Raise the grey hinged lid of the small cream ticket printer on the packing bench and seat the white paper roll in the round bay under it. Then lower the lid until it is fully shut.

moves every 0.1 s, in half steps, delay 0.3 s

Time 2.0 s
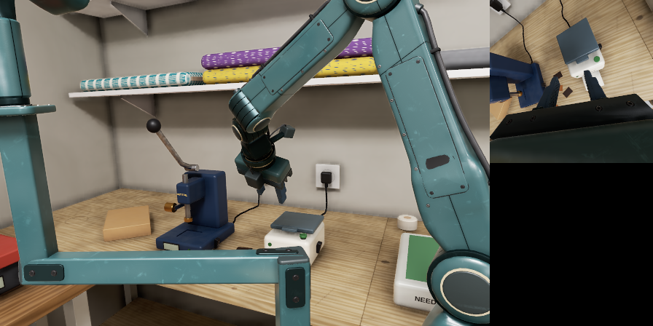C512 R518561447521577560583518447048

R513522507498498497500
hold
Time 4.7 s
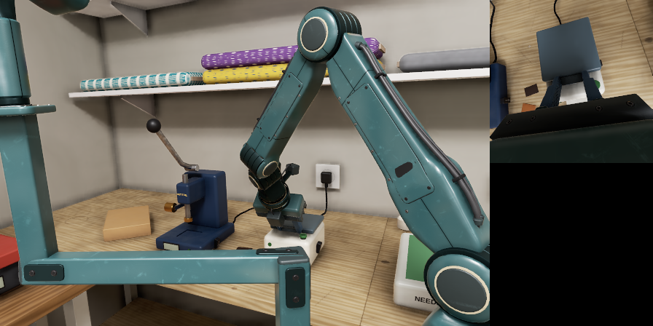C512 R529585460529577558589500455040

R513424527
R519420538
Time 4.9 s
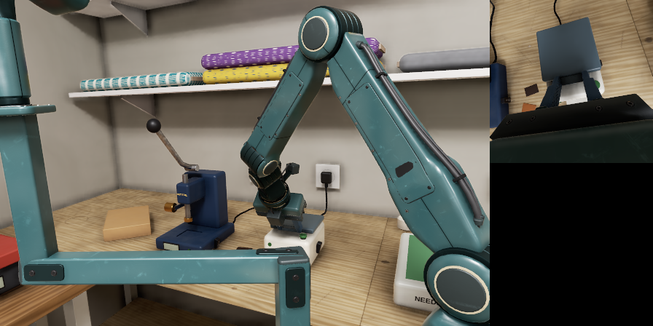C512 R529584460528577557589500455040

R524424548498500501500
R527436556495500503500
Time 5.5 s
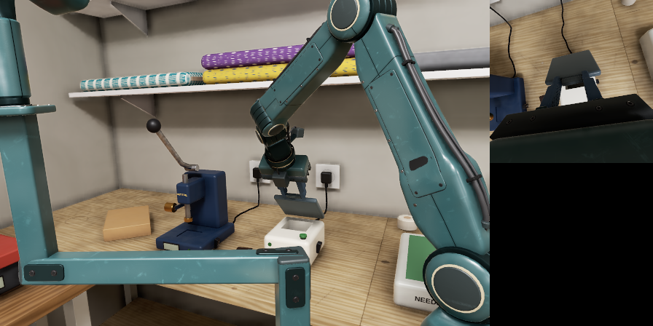C512 R533564469527579555590500456040

R525492553466502517500
R523498549466502517500
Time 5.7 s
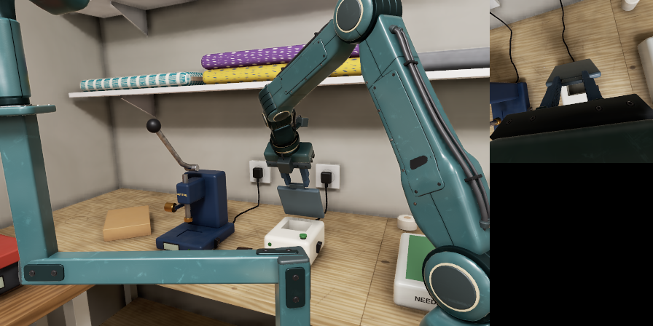C512 R537559476524583549590500456040

R521500541471500514500
R514502529481500511500
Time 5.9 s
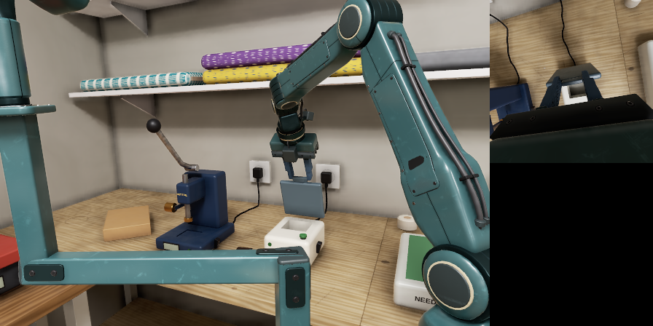C512 R539557481520590540590500456040

R509502516490500506500
R504502507
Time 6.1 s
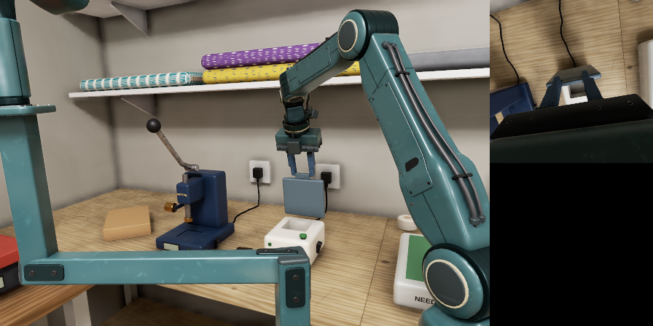C512 R542557486514595528590500456040

hold
hold
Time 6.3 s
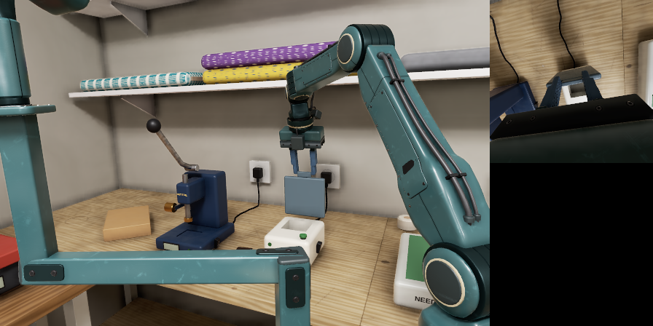C512 R543557489510597520590500456040

hold
R502500499502500499540
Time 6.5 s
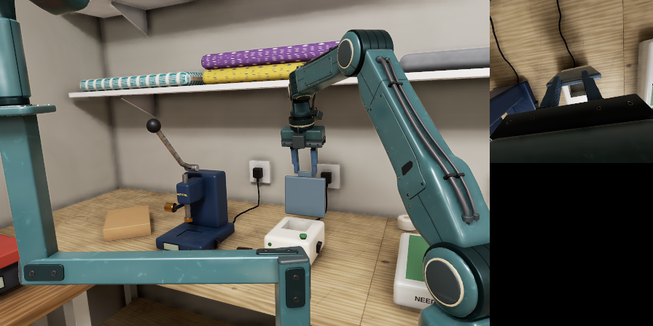C512 R544557490509598518590500456040

hold
hold
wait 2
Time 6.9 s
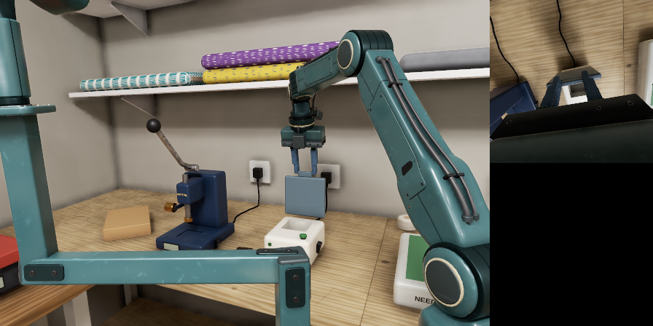C512 R544557490509598518590500456040

R498502501500500500500
R497494499
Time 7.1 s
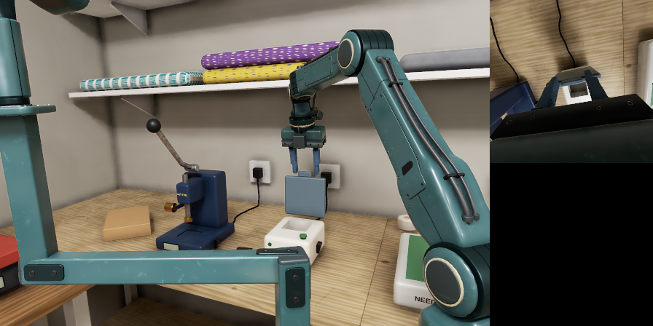C512 R544557490509598518590500456061

R498482497
R505470497
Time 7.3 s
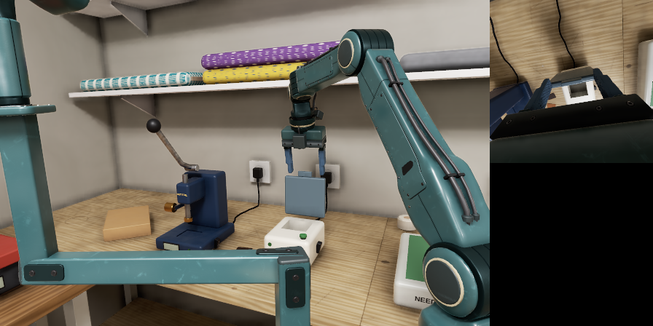C512 R544557490509598519590500456080

R519466501502502499500
R543474508505504497500
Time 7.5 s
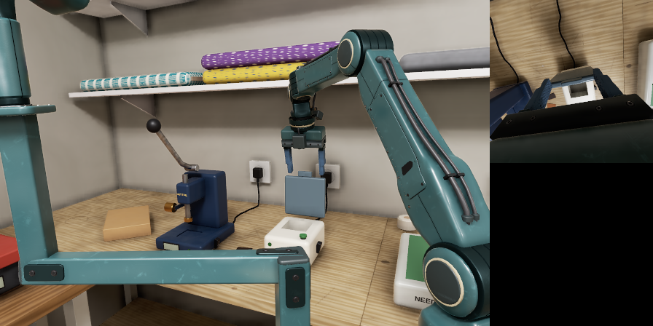C512 R544557490509598518590500456080

R570490516509506495500
R593512519514508492500
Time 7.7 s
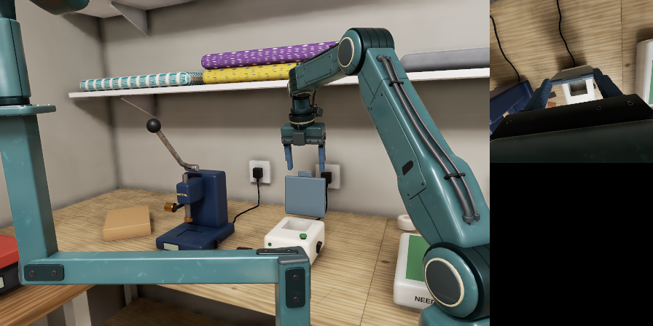C512 R544554490509598518590500456080

R606532522517510490500
R609546520521512488500
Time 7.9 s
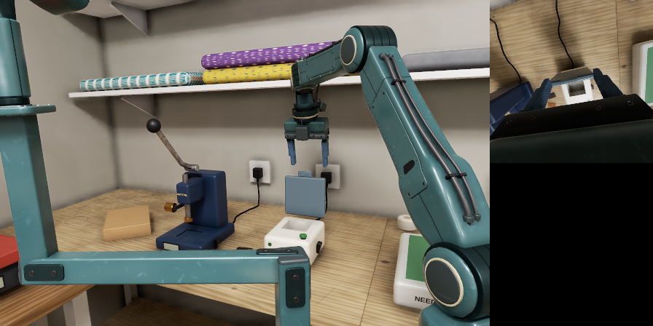C512 R548551491510597520589500455080

R608556518523512487500
R604562514523512487500
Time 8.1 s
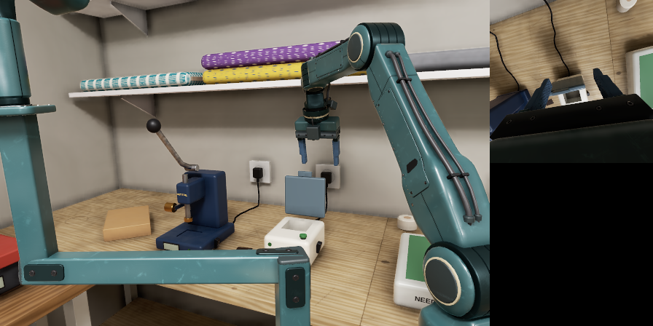C512 R557551492513596524588500452080

R603566512520514487500
R602568510520514487500
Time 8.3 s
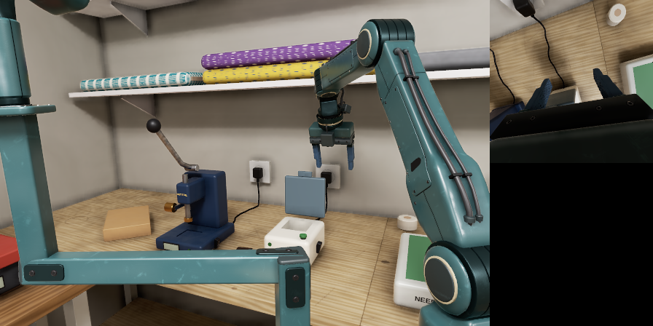C512 R568556494518594530586500449080

R600570511521514484500
R598568512521512484500
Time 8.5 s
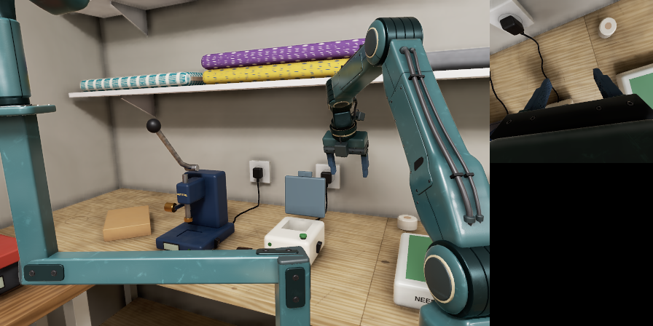C512 R578562496523590536584500445080

R596570513519512485500
R594566512517512486500
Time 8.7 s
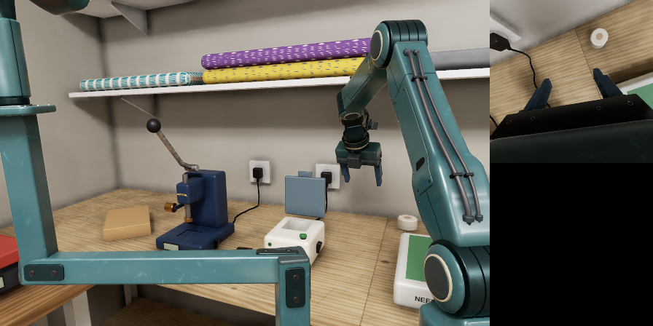C512 R589569497529587540581500441080

R587564513514510488500
R570550511510506492500
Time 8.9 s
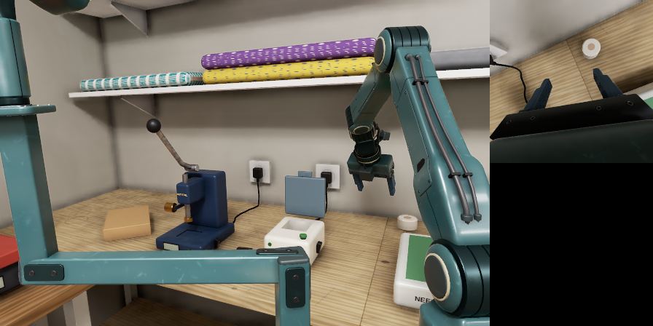C512 R599576498536582545578500438080

R550534509
R526518506
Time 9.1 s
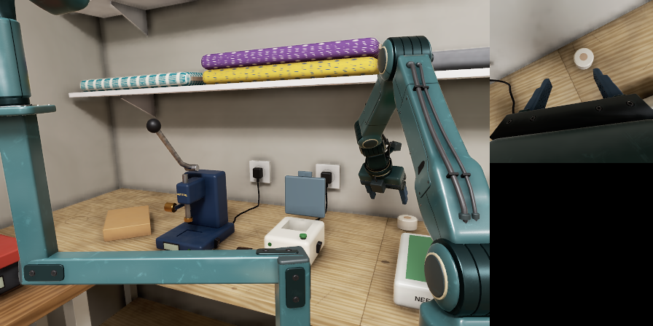C512 R608583499542577548576500435080

hold
R503502501
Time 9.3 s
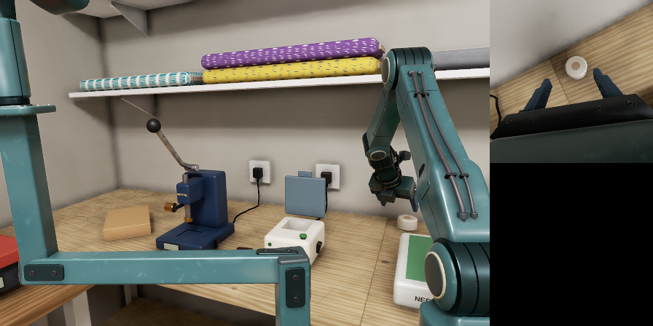C512 R616589500545574550574500433080

hold
hold
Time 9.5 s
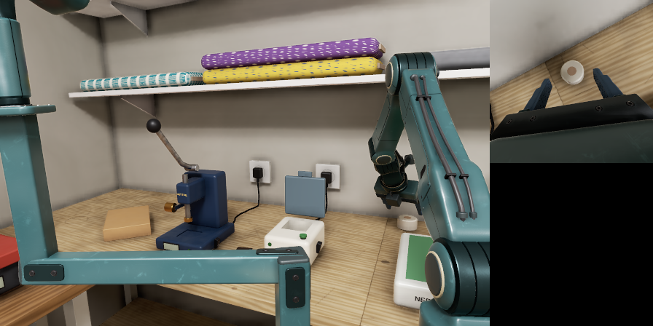C512 R619591501545574550574501432080

R504508507
R510518515
R516528521
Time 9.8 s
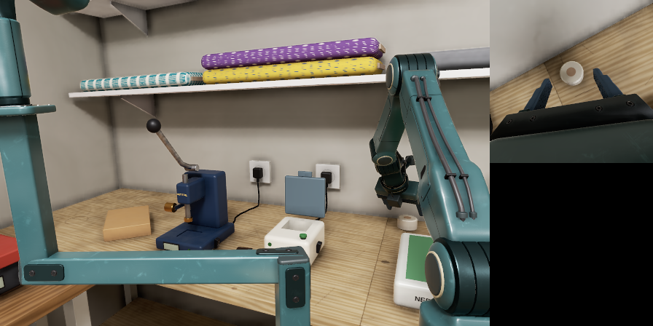C512 R620591501545574550574500433080

R520532523
R519528522
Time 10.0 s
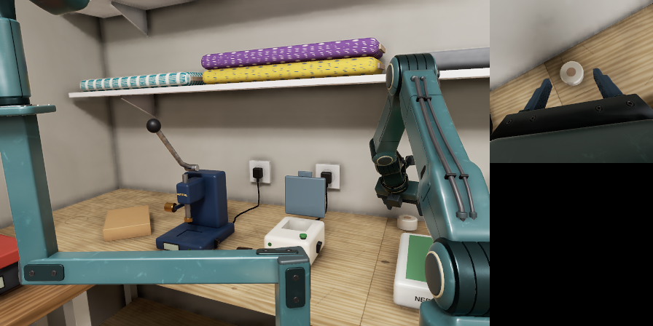C512 R620591501545573550574501433080

R513522516
R507512508
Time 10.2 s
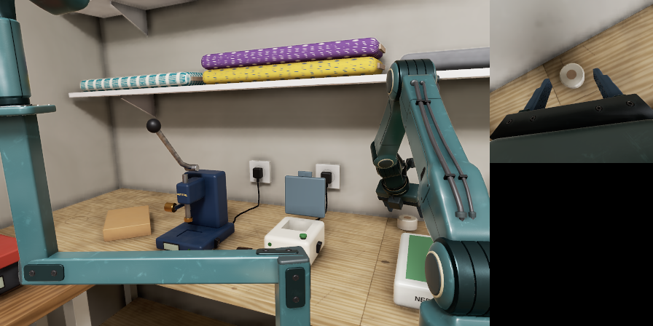C512 R622594503545574550574500433080

hold
hold
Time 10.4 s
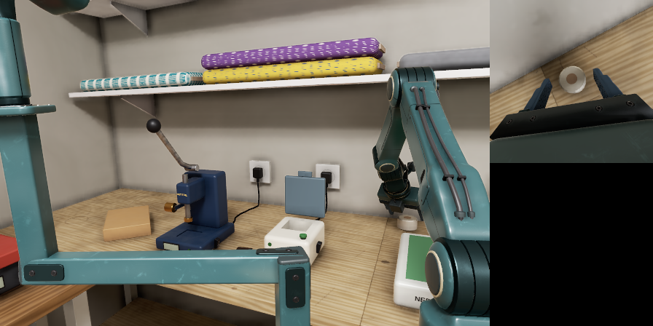C512 R624597505545574550574500433080

R500500500
hold
